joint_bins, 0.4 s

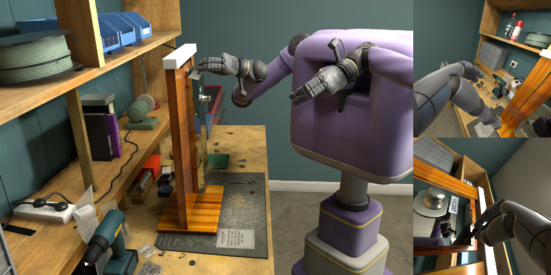R joints 35 39 -35 134 -34 -71 -6, 501 -284 515, 71 -71 1, 60 61 51, 2, tips 15 31 106, 26 48 107, 7 48 107. L joints 87 33 -77 138 -148 93 -34, 422 39 473, 43 -69 -58, -87 -50 -4, 83, tips 17 11 104, 26 -92 107, 7 -92 107. Torso joints 566. Camera 1137 591 718, -54 -75 -38, -80 60 -5

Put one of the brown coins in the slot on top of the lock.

125 128 128 127 125 130 131 0 128 128 128 128 128 128 128 128 128 128 128 128 128 128 128 128 255 128 128 128 128 128 128 128 128 128 128
